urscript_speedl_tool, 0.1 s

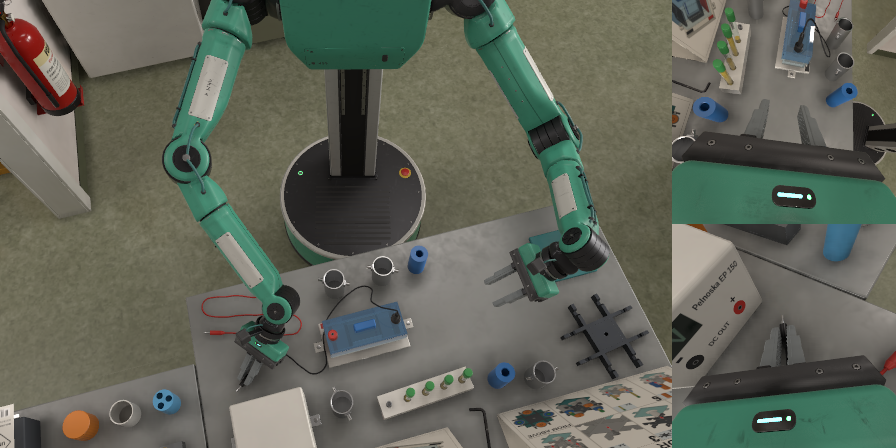R -239 1344 261, -44 64 -63, -82 0 57, 9. L 316 1174 406, -68 72 -17, -25 0 97, 40. Camera 1361, -2 90 44, 100 2 0

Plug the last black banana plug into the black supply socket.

speedl(in_tool([0.057, -0.017, -0.064, 0.19, 0.00, -0.16]), a=5) # right
rq_move(255) # right
speedl(in_tool([0.000, 0.000, 0.000, 0.00, 0.00, 0.00]), a=5) # left
rq_move(162) # left
